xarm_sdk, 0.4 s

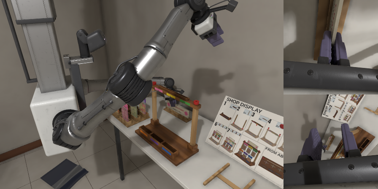R 611 -330 660, 71 0 -71, -49 -72 -49, 38. L 743 231 68, 10 -33 -94, -95 -30 0, 4. Camera 120 -941 801, 27 86 -44, 94 -32 -4
right.set_servo_cartesian([611.2, -330.2, 659.5, -145.6, -30.7, -53.4])
right.set_gripper_position(340)
left.set_servo_cartesian([742.7, 230.8, 67.6, 180.0, -20.2, -72.3])
left.set_gripper_position(40)

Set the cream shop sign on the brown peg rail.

right.set_servo_cartesian([611.1, -330.2, 659.5, -145.6, -30.7, -53.4])
left.set_servo_cartesian([739.7, 227.4, 107.0, 179.0, -20.4, -71.7])
left.set_gripper_position(0)
